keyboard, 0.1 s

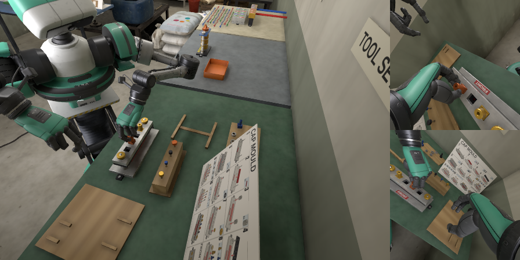R -344 467 408, 1 100 1, 99 0 -14, 39, tips 14 20 124, 24 74 125, 6 74 125, -10 40 66, -22 39 60. L -222 590 570, 4 100 -3, 55 1 83, 13, tips 15 -32 124, 24 -60 126, 7 -60 126, -10 -43 56, -22 -42 51. Base. Camera 702, 3 70 72, 100 -4 0

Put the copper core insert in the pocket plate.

L> f1 x13
